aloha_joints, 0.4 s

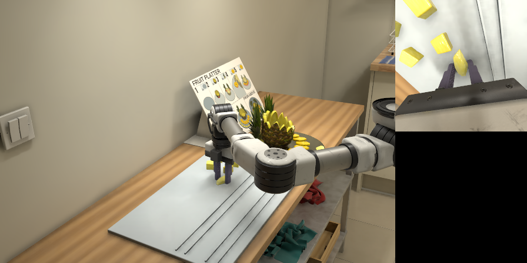R joints -59 91 88 106 89 92 52, 728 50 24, 1 1 -100, -99 16 -1, 31. Torso joints 608. Base. Camera 128 1129 718, 50 -78 -39, -85 -52 -4
[-1.024, 1.582, 1.532, 1.850, 1.559, 1.605, 0.904, 0.28, 0.608, 0.000, 0.000, 0.000]

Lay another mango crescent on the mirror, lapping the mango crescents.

[-1.022, 1.590, 1.521, 1.846, 1.548, 1.612, 0.907, 0.24, 0.608, 0.000, 0.000, 0.000]
